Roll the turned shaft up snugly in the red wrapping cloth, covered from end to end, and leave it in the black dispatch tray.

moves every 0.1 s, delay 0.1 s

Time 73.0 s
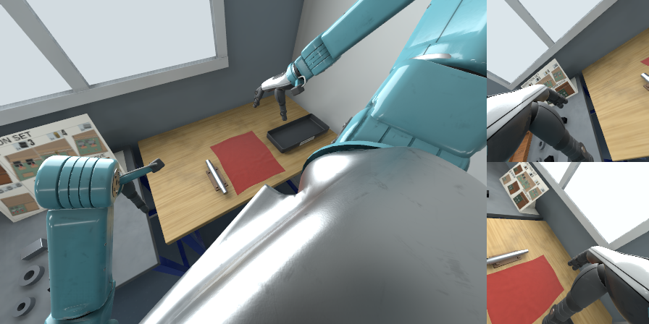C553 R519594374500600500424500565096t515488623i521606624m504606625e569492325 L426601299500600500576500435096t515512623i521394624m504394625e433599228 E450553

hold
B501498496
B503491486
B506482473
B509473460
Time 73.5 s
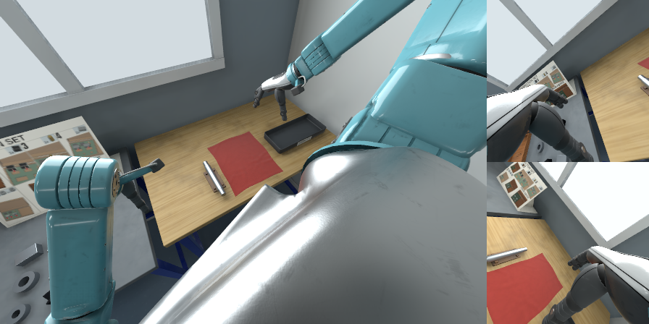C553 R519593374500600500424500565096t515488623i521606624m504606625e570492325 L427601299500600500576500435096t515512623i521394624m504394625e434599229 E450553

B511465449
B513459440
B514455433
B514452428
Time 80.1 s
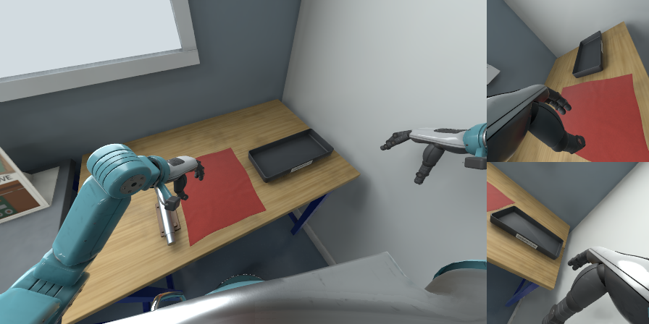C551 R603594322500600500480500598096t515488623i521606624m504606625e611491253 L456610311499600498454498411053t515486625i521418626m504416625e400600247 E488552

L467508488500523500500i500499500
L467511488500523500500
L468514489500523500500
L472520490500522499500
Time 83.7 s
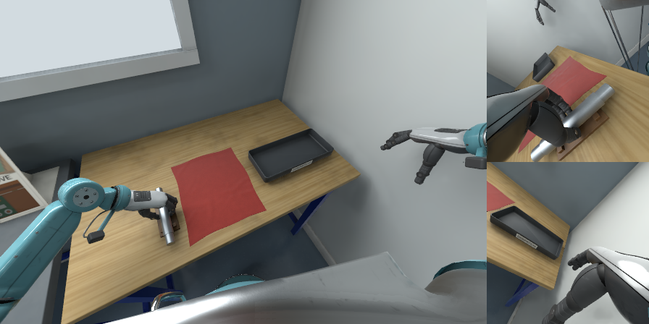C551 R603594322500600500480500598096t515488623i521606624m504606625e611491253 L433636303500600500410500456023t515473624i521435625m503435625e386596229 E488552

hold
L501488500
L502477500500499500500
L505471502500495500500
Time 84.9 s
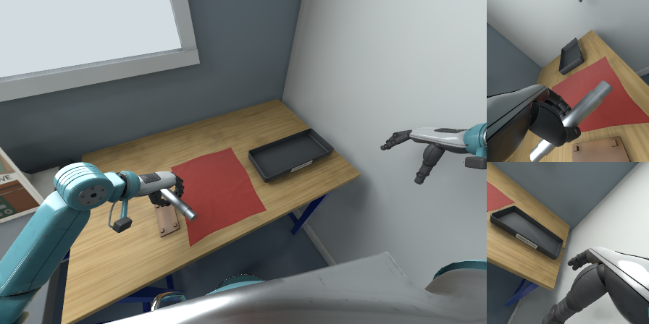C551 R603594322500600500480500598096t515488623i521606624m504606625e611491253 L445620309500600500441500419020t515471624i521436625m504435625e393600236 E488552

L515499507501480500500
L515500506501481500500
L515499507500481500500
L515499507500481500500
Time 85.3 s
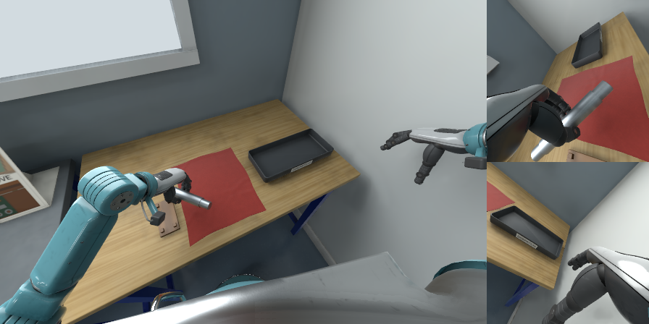C551 R603594322500600500480500598096t515488623i521606624m504606625e611491253 L451620312500600500467500405020t515471624i521436625m504435625e404606239 E488552

L515499507501481500500
L514499506501481500500
L514499506500481500500
L515499507500481500500
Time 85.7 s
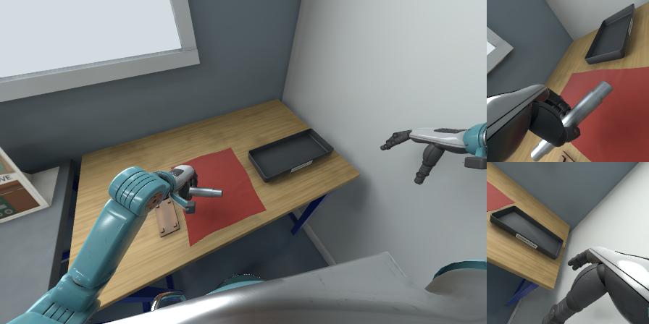C551 R603594322500600500480500598096t515488623i521606624m504606625e611491253 L457620315500600501496501400020t515471624i521436625m504435625e415609243 E488552

L516499507500481500500e524502514
L516500507501481500500e519498516
L516503508501481500500e522499514
L520509509500482500500e528500511
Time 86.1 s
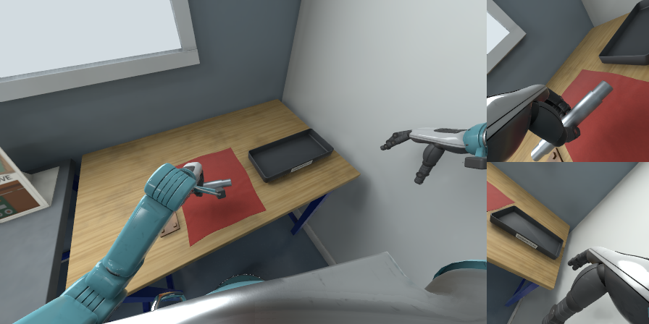C551 R603594322500600500480500598096t515488623i521606624m504606625e611491253 L464621318500600502524502403020t515471624i521436625m504435625e426610249 E488552

L523514510500484500500
L519513509500488500500
L514510506500492500500
L507505503501496500500
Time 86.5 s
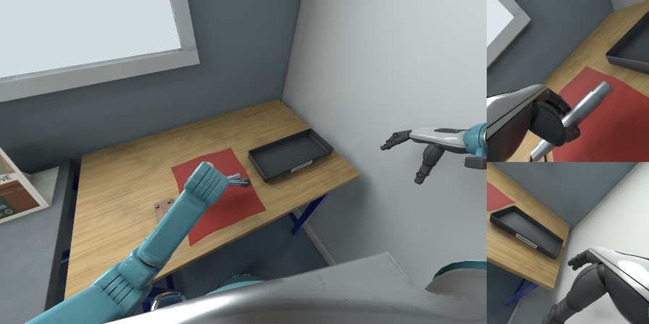C551 R603594322500600500480500598096t515488623i521606624m504606625e611491253 L472626322499600501542501409020t515471624i521436625m504435625e436609251 E488552

hold
hold
L500499500
hold
hold
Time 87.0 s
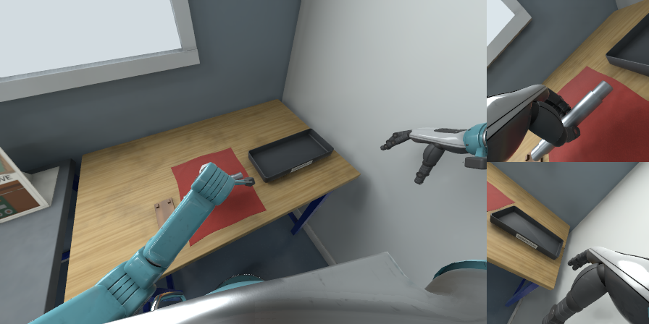C551 R603594322500600500480500598096t515488623i521606624m504606625e611491253 L473627322499600502543502410020t515471624i521436625m504435625e437610251 E488552

L500500500
hold
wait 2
R490503500500499500500t500505501i500495501m500494500 L501502499500501500500
R479507501500498500500t500511501i500489501m500489500 L501505499
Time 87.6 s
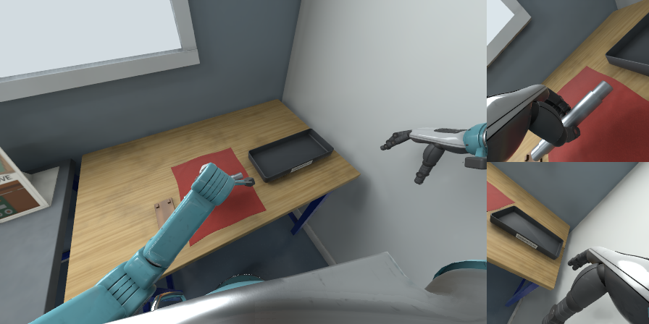C551 R603594322500600500480500598096t515488623i521606624m504606625e612492253 L473627322499600502543502410020t515471624i521436625m504435625e437610251 E488552

R468512502501498500500i500488501m500488500 L501507499500502500500
R460515502501497500500t500512500i500488500m500488500 L502508500500503500500
R454517502501496500500t500512500i500489500m500488500 L503510500500503500500
R451517502501496501500t500513500i500489500m500488500 L502510500500502500500
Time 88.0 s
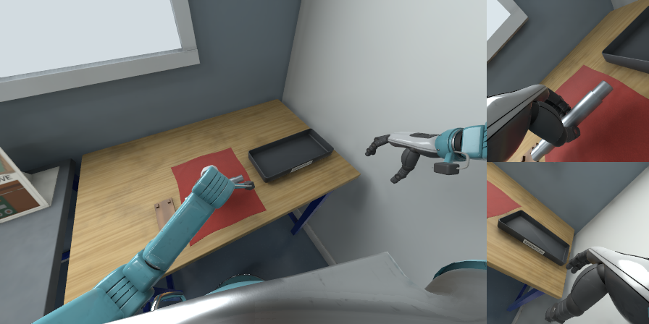C551 R588600323500600501476499597075t515501624i521591626m504592625e620504254 L473631322499600502540502408020t515471624i521436625m504435625e436610249 E488552

R450517502501496501500t500513500i500489500m500488500e517545521 L501509500500502500500
R450518502501496500500t500512500i500489500m500488500e514552526 L501507499
R453517502501496500500t500510500i500489500m500489500e512565522 L500505499500501500500
R457515502501496501500t500508500i500495500m500495500e509581514 L500504500
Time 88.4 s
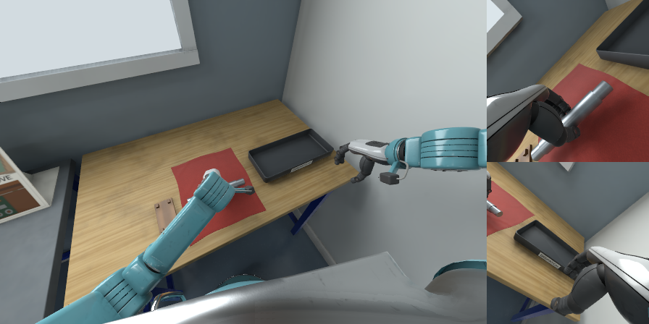C551 R567607324500600502470498595046t515516624i521577626m504577625e627527264 L474635322499600502538502407020t515471624i521436625m504435625e435611248 E488552

R459515502501497501500t500502500i500496500m500496500e501597507 L500503500
R458515502501497500500t500502500e486602508 L501503500
R455517502501496500500t500503499i500495499m500497499 L500504500
R451518502501495500500t500501500i500499500m500499500 L500505500
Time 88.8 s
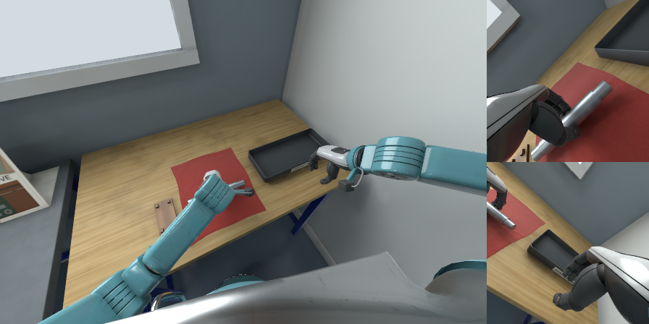C551 R549614325499600503466497594036t515521624i521572626m504572625e621567268 L474637322499600502537502407020t515471624i521436625m504435625e435611247 E488552

R451517502501496500500
R454516501501497501500 L500500500
R462513500501497501500i500501500
R473509500501497500500
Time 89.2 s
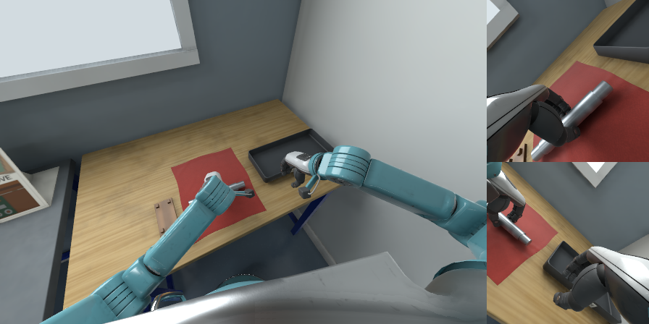C551 R529621326498600504460496592034t515522624i521571626m504571625e605588274 L474638322499600502537502407020t515471624i521436625m504435625e435611247 E488552

R483506501
hold
R498501500
Lt503474490
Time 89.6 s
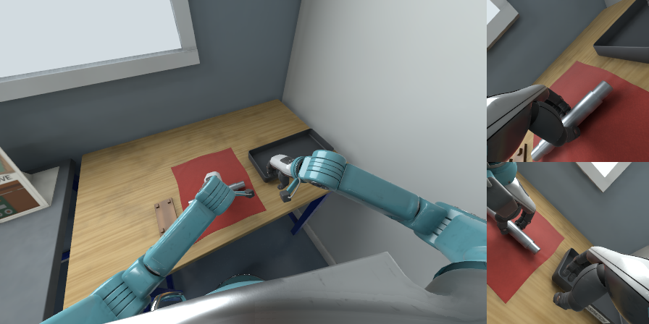C551 R523623326498600505458495591034t515522624i521571625m504571625e601591276 L474638322499600502537502407020t515471624i521436625m504435625e435611247 E488552

hold
L500501500t502485496i500510497m500506498
Lt500499500i500501500m500501500
L499497499t500501500i500499500m500499500
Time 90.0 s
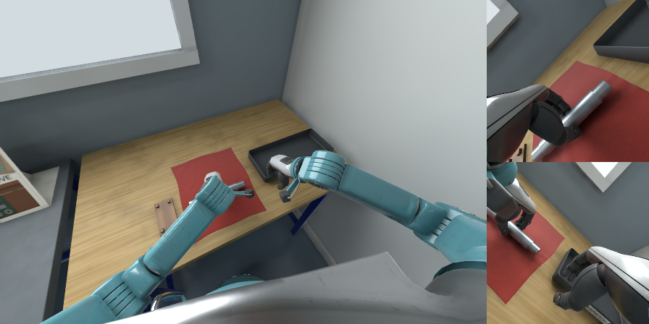C551 R523623326498600505458495591034t515522624i521571625m504571625e601592276 L474639322499600502537502407021t516472624i521436625m504435625e435611247 E488552

L496488498t499501500i500499500m500498500
R498501498 L493481496t500501500i500498500m500498500
R492505494 L491479492t500501499i500498499m500498499
R484511489499500500500 L489484483499499500500t500504500i500496500m500496500
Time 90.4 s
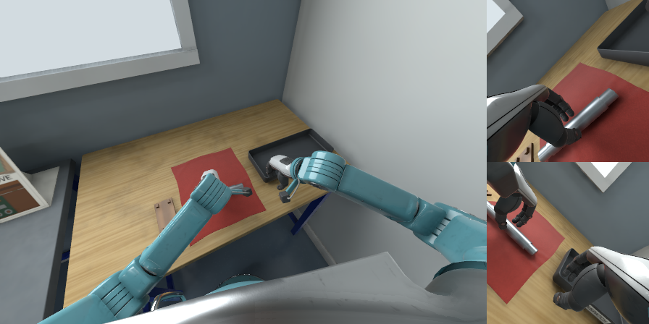C551 R521624325498600505458495591034t515522624i521571625m504571625e600593276 L471632320500600502537502407026t515474624i521433625m504433625e433611247 E488552

R478515484498500499500 L485491471499498500500t500504500i500496500m500496500e485505484
R474517481498500499500 L481497461499497500500
R474517481498500499500 L479500456498497500500t500501500
R478515484498500499500 L479505457498498500500i500499500
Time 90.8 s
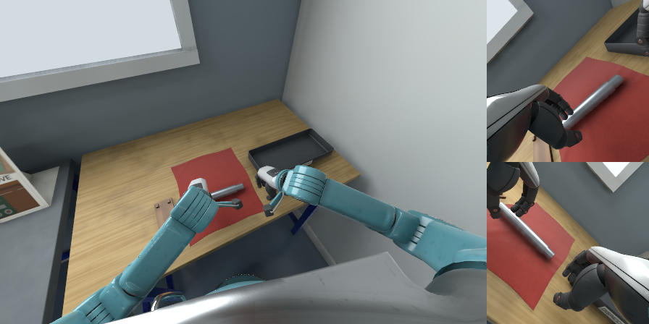C551 R511631318499600502458498591034t515522624i521571625m504571625e590600274 L464629305500600501541501409034t515478624i521429625m504429625e426614237 E488552

R486513489 L482513463
R492512494499500500500 L486518473
R496511497 L491517484
R498510499 L495514491
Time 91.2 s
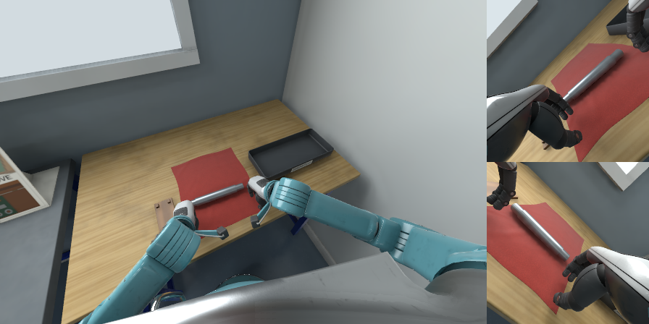C551 R507636315500600500459500591034t515522624i521571625m504571625e586603272 L458635293500600500541500409034t515478624i521429625m504429625e418614223 E488552

R500510500 L498512496e493498494
R500508500 L499509499500499500500
L500505500
R500501500
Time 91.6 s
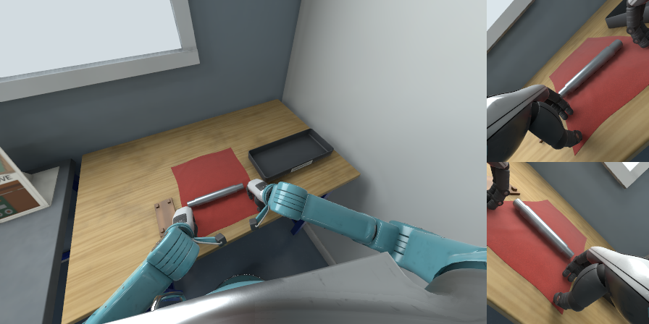C551 R507639314500600500458500591034t515522624i521571625m504571625e586604271 L457639292500600500542500409034t515478624i521429625m504429625e416614221 E488552

hold
Rt500501500
R500501500m500501500
R500502500 L500502500
L500503500
R501503500
hold
Lm501500500
Lt501500500
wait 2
R500503501t500505500i500495500m500496500 L500503500t500496500i500505500m499504500
R500503502 L500503501
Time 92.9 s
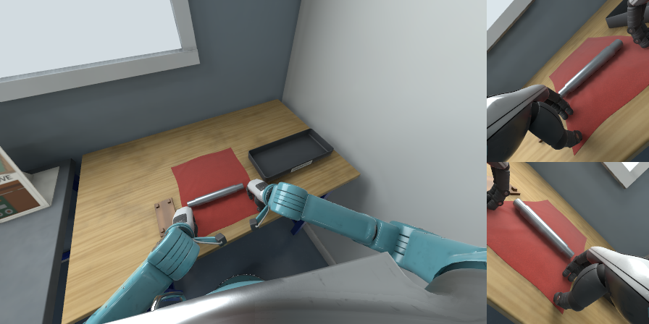C551 R507639315500600500458500591034t515522624i521571625m504571625e586604271 L457639292500600500542500409034t515478624i521429625m505429625e416614222 E488552

R499503502i500495500m500495500 L499503502m500504500
R499503502t500505500i500494500m500496500 Lt500496500i500505500m500504500
R500503502t500505500m500496500 L499503501t500496500i500505500m500504500
R500503502i500494500m500496500 L499503502t500496500i500505500m500504500
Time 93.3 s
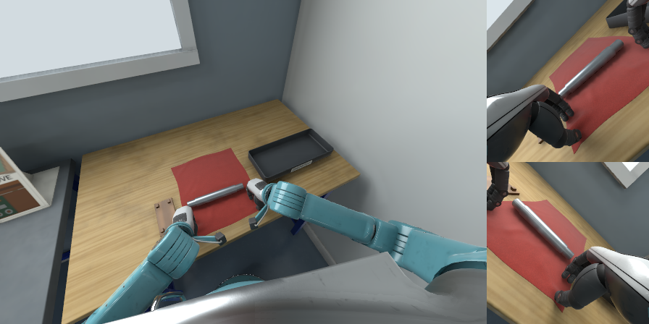C551 R506639315500600500458500591024t515527625i521565626m504566625e586604272 L457639293500600500542500409025t515475624i521434625m504434625e416614222 E488552

R500503502t500505500i500494500m500496500 L499503502t500495500i500505500m500504500
R499503502t500505500i500494500m500496500 L499503502i500505500m500504500
Rt500505500i500493500m500496501 Lt501495500i500506500m500504500
R500503501t500505499i500493499m500496500 L499503501t500495500i500506500m500504500
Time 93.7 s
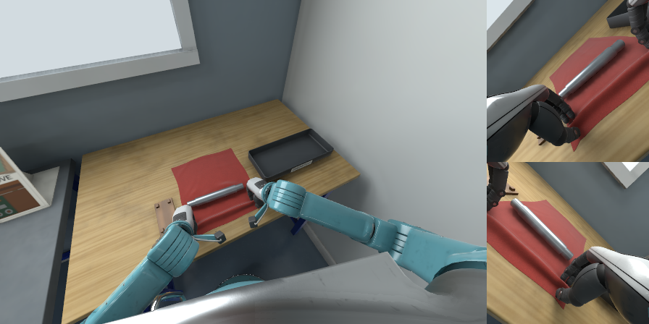C551 R506639316500600500459500591014t515532625i521559626m504561625e585604272 L457639293500600500542500409016t515470624i521439626m504439625e416614222 E488552

R500504501t500505500i500493499m500495500 L499503501t500495500i500506500m500504500
R499504502t500505500i500493499m500495500 L499504501t500495500i500507499m500504500
Rm500495500 L499504501t500495500i500507499m500504500
R500503502t500505500i500495499m500495500 L499503501t500495500i500507499m500504500
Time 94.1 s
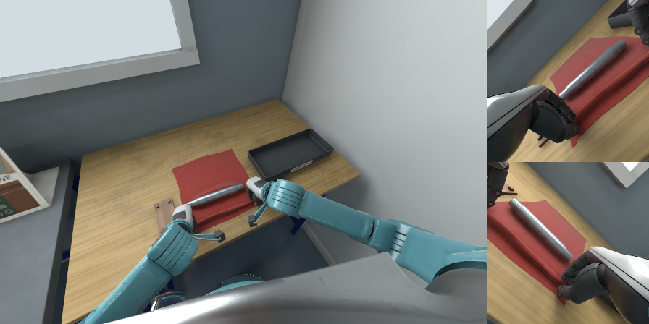C551 R505639317499600500458500591003t515536625i521552626m504555625e585604273 L456639294500600501542500409005t515465625i521446626m504444625e416614223 E488552

Rt500506500i500495499m500495500 L498503502t500494500m500504500
R499503502t500507500m500495500 L498504503t500494500i500505499m500504501
Rt500502499m500495500 Lt500498499m500505500
R500504502t501508497m500499499 Lm500505500
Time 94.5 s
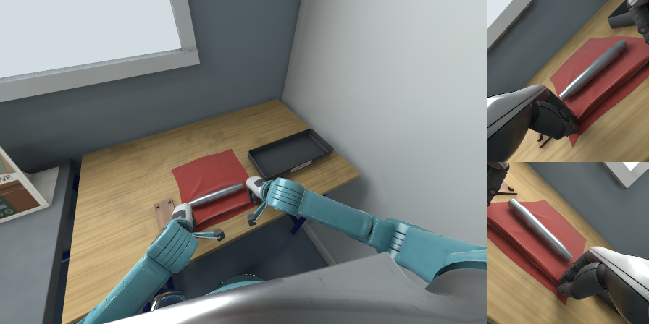C551 R505639317500600500458500591000t514537626i522550626m504550626e584604273 L456639295500600500542500409000t515464626i522449626m504448626e416614224 E488552

Rt501513496i499493497m500497498 L499504500t501492498m500501499
Rt502518495i498492497m500497498 Lt501487497i499506498m500501499
Lt501483496i499508497m500502498
Lt501483495
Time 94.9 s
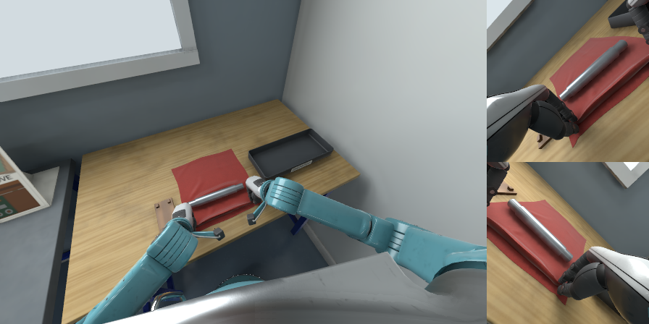C551 R505639318500600500458500591000t514538626i521551626m504549625e584604273 L456639295500600500542500409000t515464625i522450626m504450625e416614223 E488552

Li498509496
R501503501 L499503501i498510496
R500496503 L498496502
R499488505 L497488504
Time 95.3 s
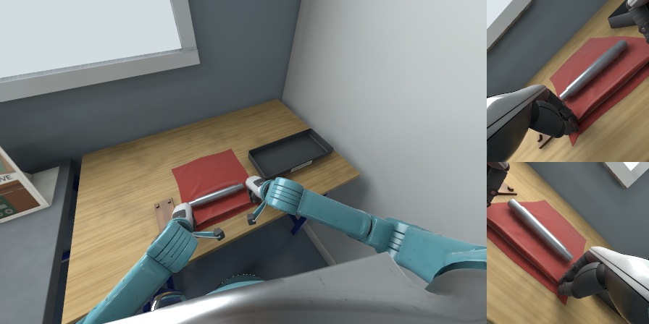C551 R505639317500600500458500591000t514538626i520550626m504549625e584604273 L456639295500600500542500409000t515462625i521449626m504450625e416614224 E488552

R496480511500500500500 L495481510499500500500
R493478516499500499500 L493478516
R490482521497500498500 L490482521498500499500
R489487524496500498500 L488487524496500498500
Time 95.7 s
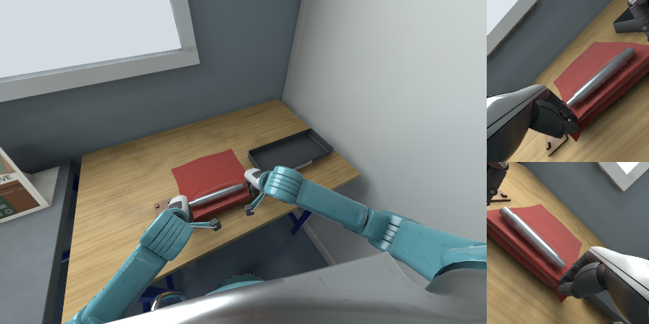C551 R503631322501600499458501591000t514538626i520550626m504549625e579603280 L454631300501600499542499409000t515462625i522449626m504450625e417613231 E488552

R488493527497500499500 L488493526496500498500
R488499528497500499500 L488498527497500498500e496494522
R488504527497500498500 L487504527497500499500
R488507526497500498500 L487508527497500499500
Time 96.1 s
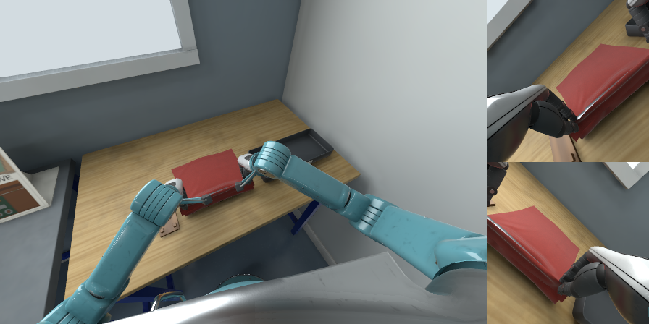C551 R498629334503600493459508591000t514538626i520550626m504549625e570600288 L448629311503600493542492409000t515462625i522449626m504450625e417611241 E488552

R489512524 L488513524
R491516522 L490516522
R493516516 L492516516500500500500
R495513511500500500500 L495514511
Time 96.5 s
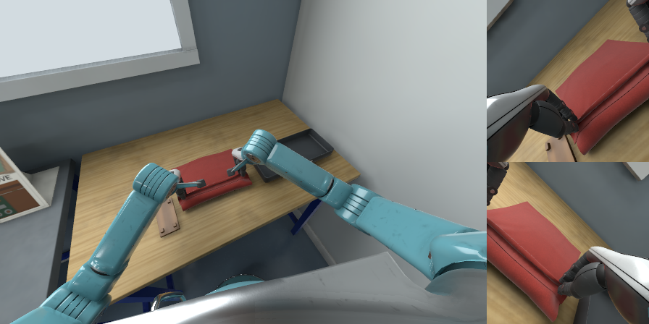C551 R493634343505599490459511590000t514538626i520550626m504549625e564599291 L444634321504599490542489410000t515462625i522449626m504450625e416609245 E488552

R498508506 L497509505
hold
hold
hold
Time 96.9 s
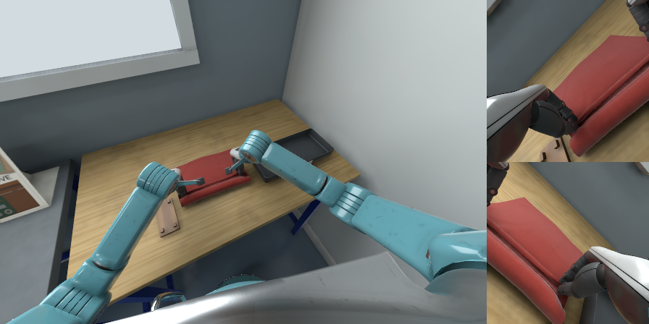C551 R492637345505599490459511590000t514538626i520550626m504549625e563599292 L443637323504599490542489410000t515462625i522449626m504450625e416609244 E488552

R500501501 L500500501i498510496
R499500502t502507497i501500499m500505500 L499500502t501494498i499501500m500495501
R498498504t501487500i502521503m500518501 L498499504t500515501i500478503m500481502
R498497505t501472499i501529501m500535500 L497497505t500532500i500467501m500463501
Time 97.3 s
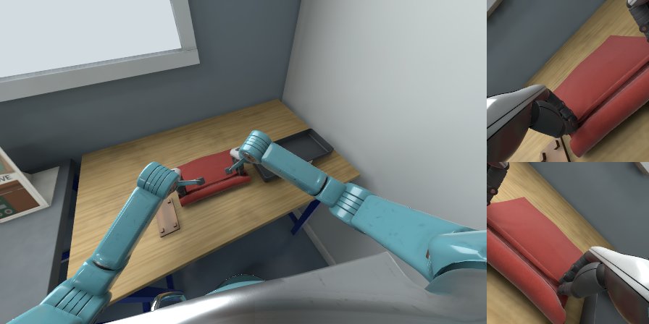C551 R492637346505599490459511590000t514538625i521551626m504551625e562598292 L443637323504599490542490410000t515462625i521448626m504447626e416609245 E488552

R498493506501500501500t501470500i500532500m500530500 L498492505501500500500t500533499i500467499m500469499
R497488505502500501500t500478498i499518497e501495506 L499487505502500501500t500525498i499482498
R498483503503500502500t500490499i500512497m500508499 L501482501505500502500t500511498i500490497m501491498
R501482503504500502500i500506499 L505479497508500503500i500495499
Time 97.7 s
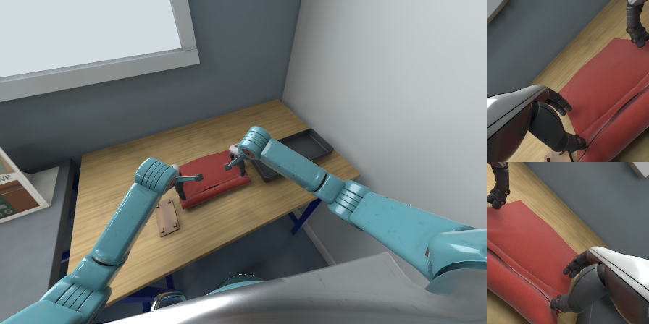C551 R491633348504600492459508591058t515510625i521581626m504583625e562597294 L442633325503600493542492409065t515494625i521415626m504414625e416608247 E488552

R505481509504500502500 L517483493512500504500t500501500
R510481517504500502500 L529489491515500504500
R515483524504500502500 L538494489516499504500t500499500
R518486527503500501500 L541496488516499504500e518507488
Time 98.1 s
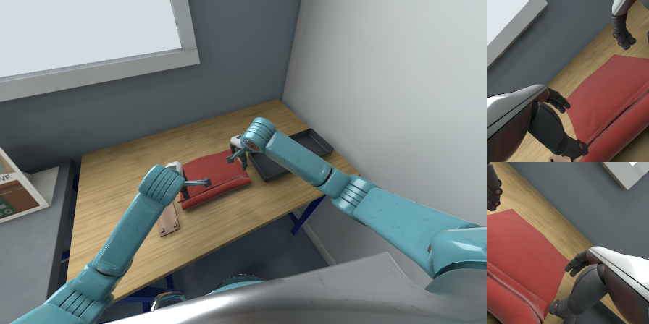C551 R494625354500600498458502591064t515507624i521586626m504586625e566594296 L450626323498599512542512410071t515497624i521411626m505410625e420611242 E488552

R518488528503500501500 L542500487517499504500e518507487
R517489527503500501500 L540504485517499503500e518507484
R515490524503500501500 L534511480515499503500e514507480
R513491520502500501500 L525517477512500503500
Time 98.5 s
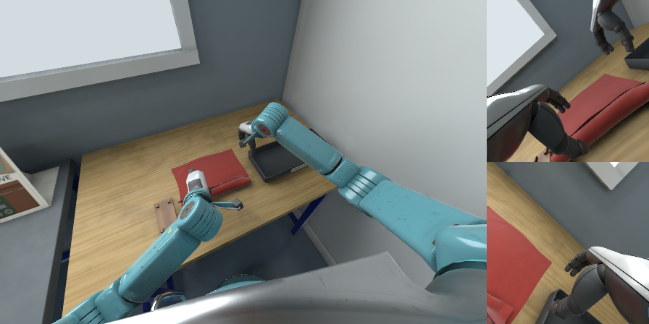C551 R501620365499600503458497591064t515507624i521586626m504586625e569590300 L467627318492593535542535417070t515495624i521411626m505410625e427614235 E488552

R509494514502500501500 L517516480509500502500
R505496509 L511512486506500502500
R503498505 L506506493503500501500
L502502498
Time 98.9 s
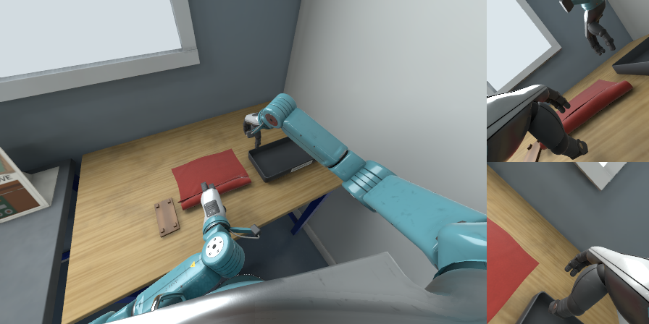C551 R505618371498600505458495591064t515507624i521586626m504586625e570588301 L474632311489588546541547422070t515495624i521411626m505410625e429615229 E488552

hold
hold
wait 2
Lt505498501i500497499
Lt530483500i501485497m499489501
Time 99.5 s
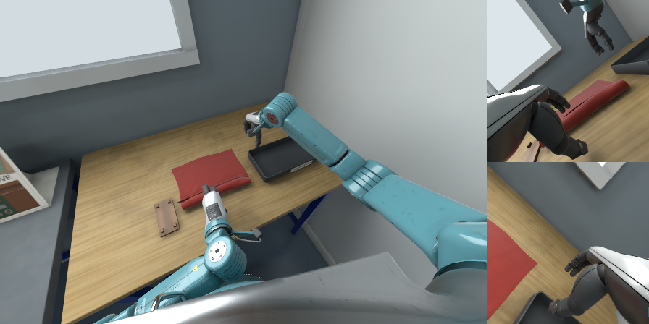C551 R505617371498600505458495591064t515507624i521586626m504586625e570588301 L474633311489588547541547422070t516495624i521410625m505410625e429615229 E488552

Lt552457488i503464487m499469498
Lt552433469i505455477m500453490
Lt522422455i504464477m500454482
Lt492436459i503480484m501467479
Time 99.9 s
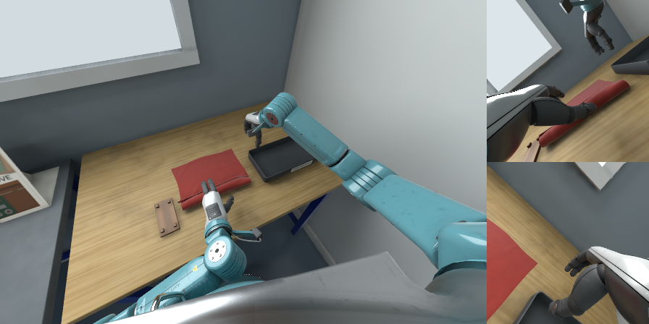C551 R505617371498600505458495591064t515507624i521586626m504586625e570588301 L474633311489588547541547422054t576434599i525366606m504365617e429615229 E488552

Lt482463474i501491491m500483486
Lt486486492m500492492
Lt492496499m500496496
L502505499i500499499m500498498
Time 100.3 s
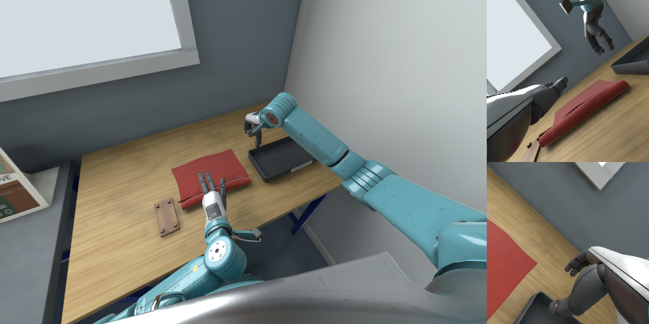C551 R505617371498600505458495591064t515507624i521586626m504586625e570588301 L474633311489588547541547422030t559398575i527357597m504348603e429615229 E488552

L504514496t497498500
L507523494
L509529492
L508530493t500500499
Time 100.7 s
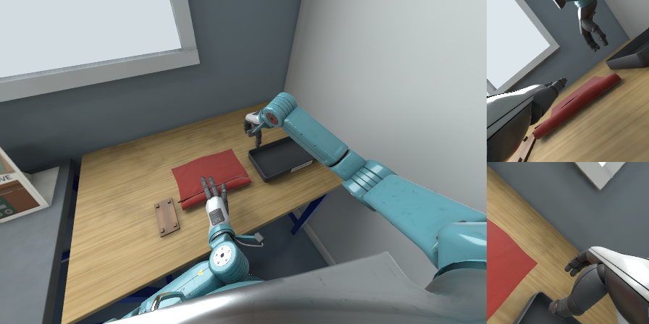C551 R505617371498600505458495591064t515507624i521586626m504586625e570588301 L477641308489588547541547422030t556396575i527357597m504346602e431616227 E488552

L505526496e502500499
L501520501
L497514508
L493510516
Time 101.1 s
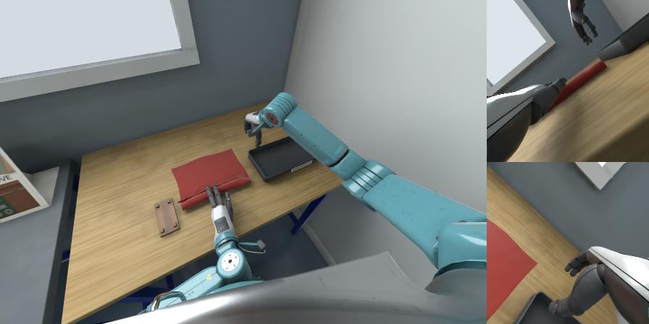C551 R505617371498600505458495591064t515507624i521586626m504586625e570588301 L478650309489588547541547422030t556396574i527357597m504346602e431616227 E488552

L488505525
L485503531
L484501534
L484499535e494495523
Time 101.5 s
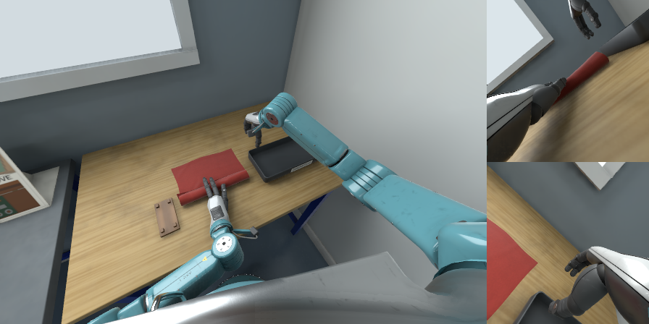C551 R505617371498600505458495591064t515507624i521586626m504586625e570588301 L472652321489588547541547422030t556396573i526356596m504346601e430615234 E488552

L484499535t499500501e494494524
L483501535e495494522
L483502535t500501503e497493521
L484501534e498492522
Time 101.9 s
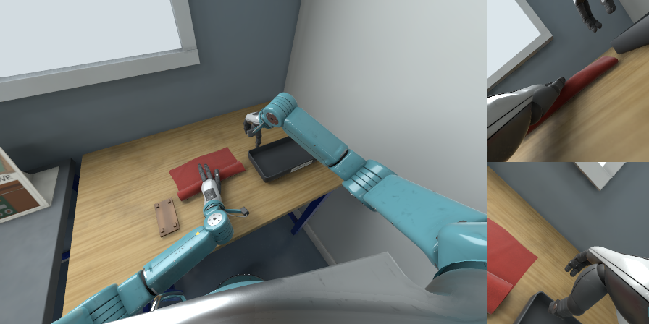C551 R505617371498600505458495591064t515507624i521586626m504586625e570588301 L465651336489587547541547422029t555395573i526357597m504346602e428612243 E488552

L484500534t500502503
L485500534t500502503
L485500533
L487500528t502501501
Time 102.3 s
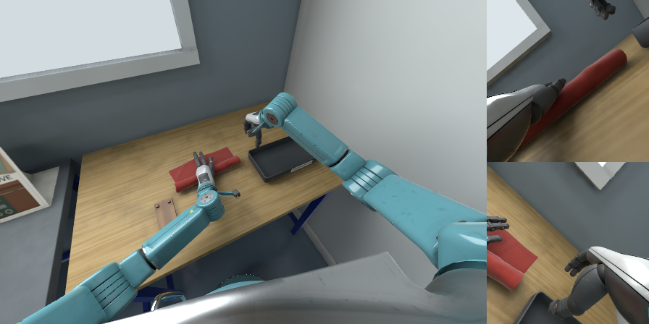C551 R505617371498600505458495591064t515507624i521586626m504586625e570588301 L459650351489588547541547422030t554396576i526357597m504346602e428608253 E488552

L490502522
L495498514
L499489504
L503483494t502500499
